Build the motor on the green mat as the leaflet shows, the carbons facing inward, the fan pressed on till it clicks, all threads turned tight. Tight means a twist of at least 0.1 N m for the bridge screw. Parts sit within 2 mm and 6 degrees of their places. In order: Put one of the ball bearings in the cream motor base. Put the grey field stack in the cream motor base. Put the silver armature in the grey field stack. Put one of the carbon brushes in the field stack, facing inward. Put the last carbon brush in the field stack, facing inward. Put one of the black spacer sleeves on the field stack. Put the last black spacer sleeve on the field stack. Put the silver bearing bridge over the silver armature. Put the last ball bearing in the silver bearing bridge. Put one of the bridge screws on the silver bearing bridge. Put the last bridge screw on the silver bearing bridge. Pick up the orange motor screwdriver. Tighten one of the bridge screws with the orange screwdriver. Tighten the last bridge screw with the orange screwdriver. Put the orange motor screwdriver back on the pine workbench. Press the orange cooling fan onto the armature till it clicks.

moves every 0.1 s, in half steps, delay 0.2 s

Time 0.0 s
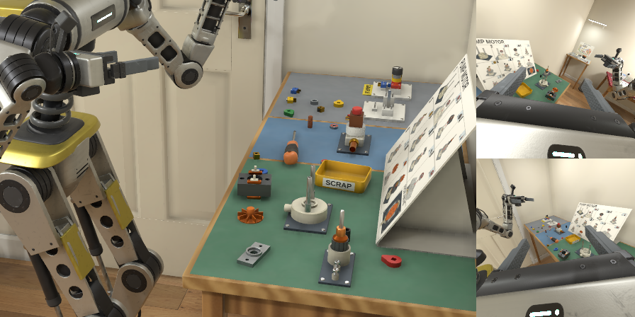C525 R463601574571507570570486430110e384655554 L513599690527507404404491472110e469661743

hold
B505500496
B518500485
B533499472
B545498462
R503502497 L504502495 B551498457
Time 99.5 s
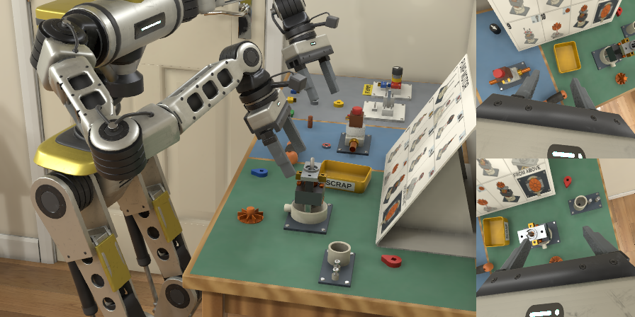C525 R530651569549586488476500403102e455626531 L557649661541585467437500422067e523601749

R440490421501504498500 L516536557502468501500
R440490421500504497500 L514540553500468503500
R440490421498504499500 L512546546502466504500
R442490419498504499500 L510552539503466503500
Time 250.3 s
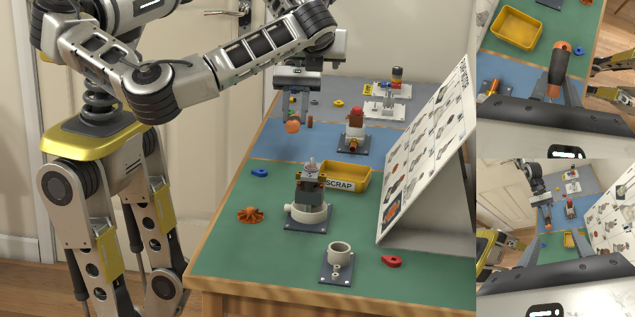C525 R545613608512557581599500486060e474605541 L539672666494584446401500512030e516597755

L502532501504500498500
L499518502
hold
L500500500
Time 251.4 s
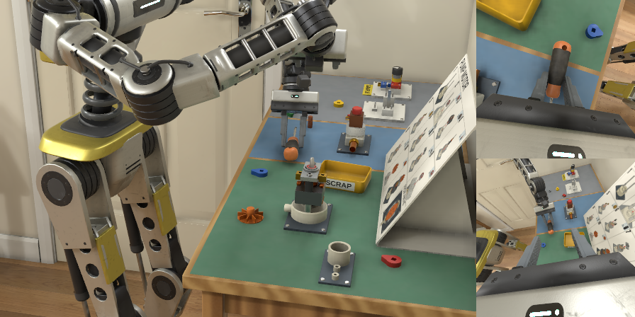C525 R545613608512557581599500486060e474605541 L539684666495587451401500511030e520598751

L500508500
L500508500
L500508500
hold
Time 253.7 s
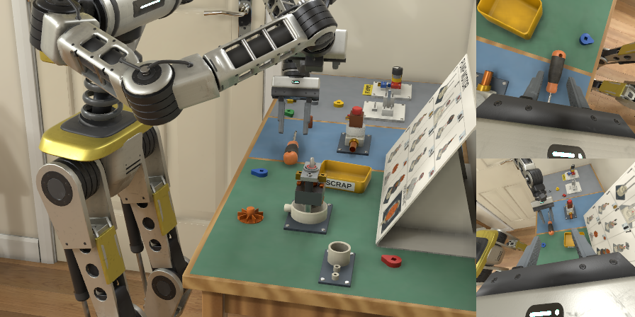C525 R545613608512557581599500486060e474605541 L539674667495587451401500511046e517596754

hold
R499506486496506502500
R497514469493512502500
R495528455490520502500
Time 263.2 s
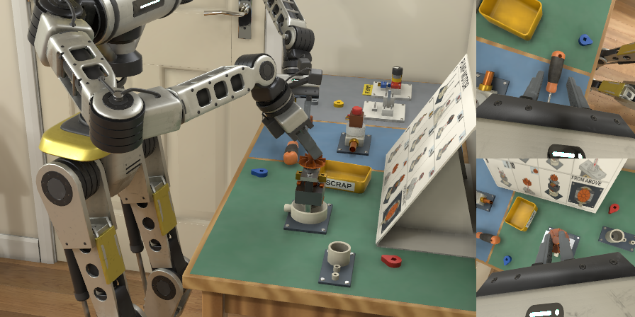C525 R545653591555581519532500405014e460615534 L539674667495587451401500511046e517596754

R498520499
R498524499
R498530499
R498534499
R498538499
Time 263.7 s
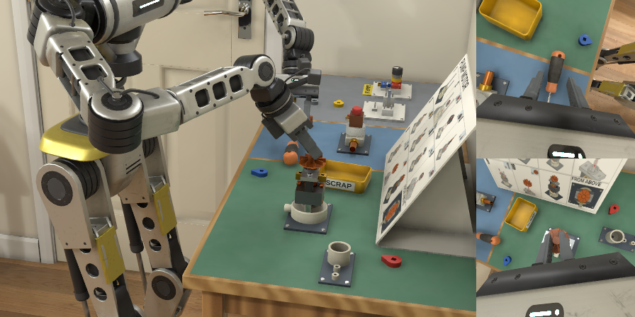C525 R545653591556580519532499405014e460615534 L539673667495587451401500511046e517596754

R498542499
R498546499
R504502498500500500500
hold
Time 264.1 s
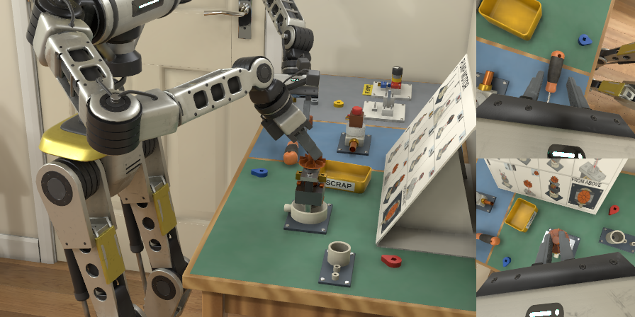C525 R545653591558580519532499405014e459616534 L538673667495587451401501511046e517596754

hold
hold
hold
hold
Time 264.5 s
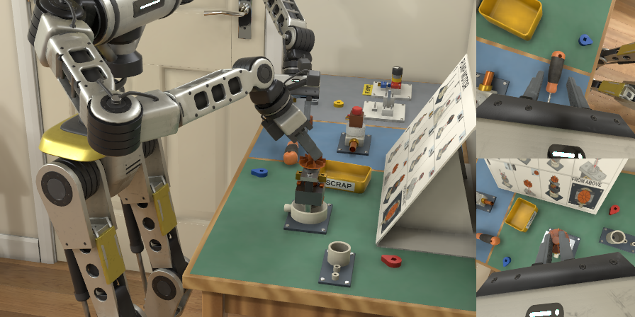C525 R545653591557580519532499405014e459616534 L539673667495587451401500511046e517596754

hold
hold
R503500500
hold
R504498498
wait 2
R503500500500500500510
R503502500
hold
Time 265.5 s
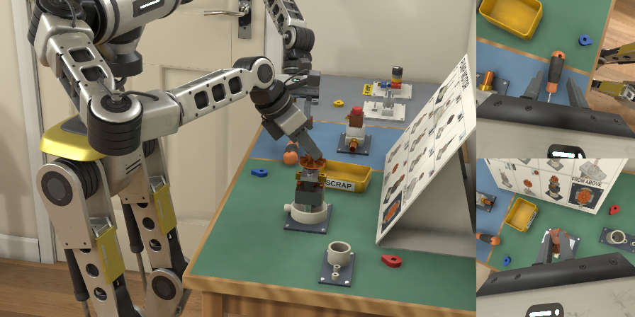C525 R546653591557580519532500405024e460615534 L539674667495587451401500511046e517596754

R500498500
R500494500
R500490500
R500484500
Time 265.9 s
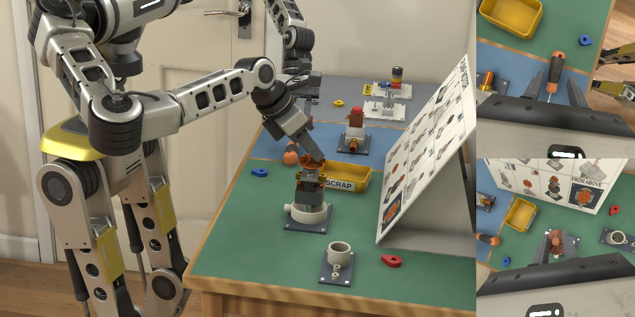C525 R546653591557580519532500405024e460615534 L539674667495587451401500511046e517596754

R500478500500500500522
R501474498
R500476500
R500482500
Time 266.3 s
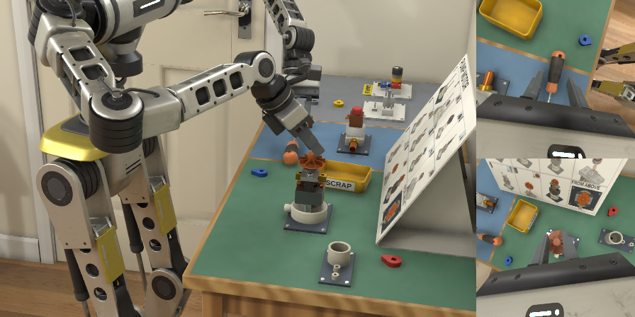C525 R546649591557580519532500405042e460613533 L539674667495587451401500511046e517596754

R500488500
R500494500
hold
hold
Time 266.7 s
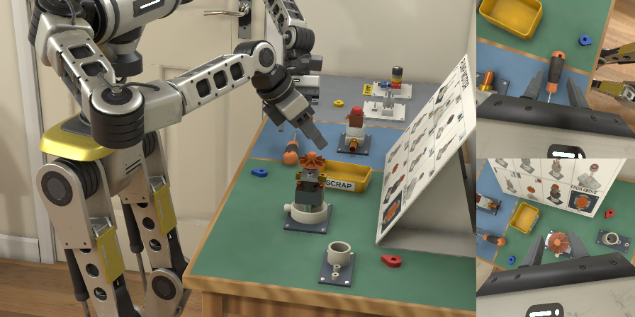C525 R546646591557580519532500405046e461612533 L539674667495587451401500511046e517596754

R490494500500500500509
R476488501500500500519
R456476503
R439468505500500500510
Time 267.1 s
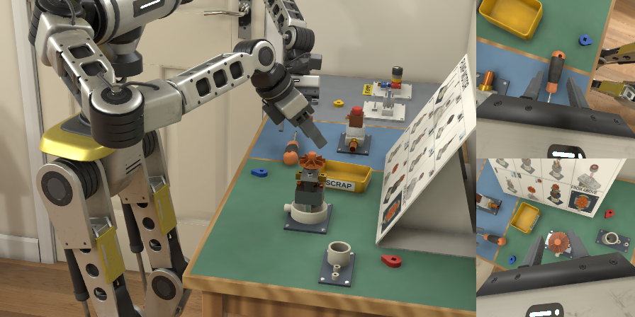C525 R544645591557580519532500405065e459612532 L539674667495587451401500511046e517596754

R428462503
R423460502500500500510
R432464504
R446470503500500500505
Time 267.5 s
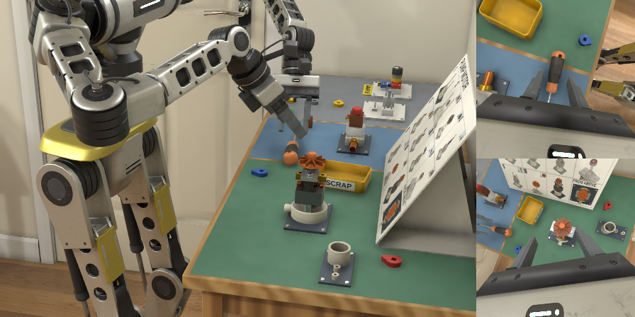C525 R530637591557580519532499405085e451608527 L539674667495587451401500511046e517596754

R462480503e480482489
R477488502e488486493
R489494501
R494498501
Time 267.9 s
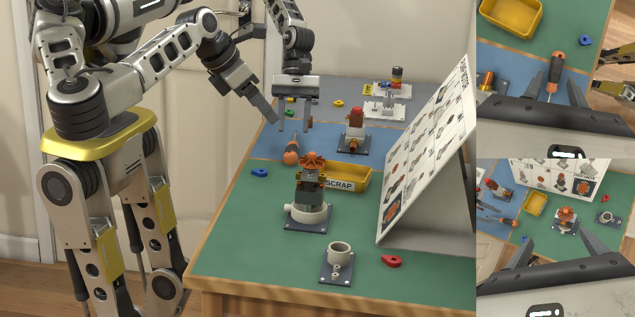C525 R519631592557580519532499405090e446605525 L539674667495587451401500511046e517596754

hold
hold
hold
hold
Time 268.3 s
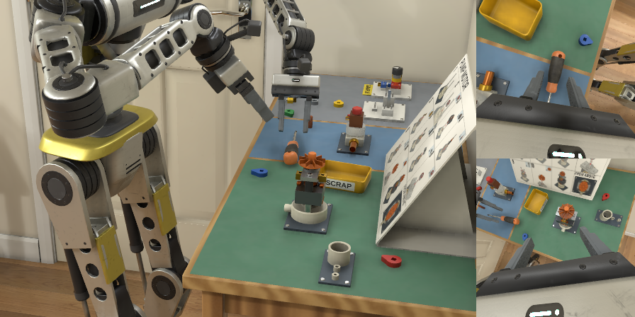C525 R518631592557580519532499405090e446604525 L539674667495587451401500511046e517596754

hold
hold
hold
hold
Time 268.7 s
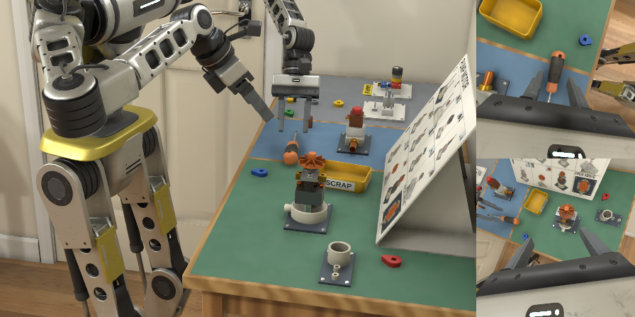C525 R518631592557580519532499405090e446605525 L539674667495587451401500511046e517596754

hold
hold
hold
hold
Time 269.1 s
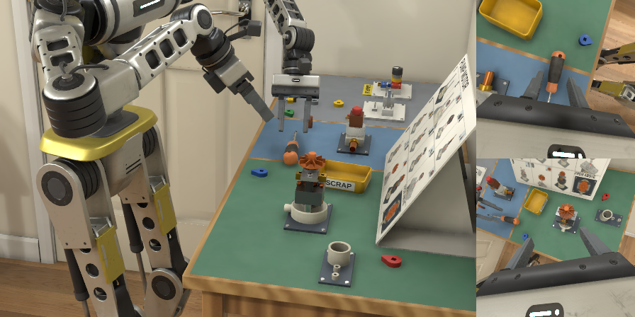C525 R518631592557580519532499405090e446605525 L539674667495587451401500511046e517596754

done
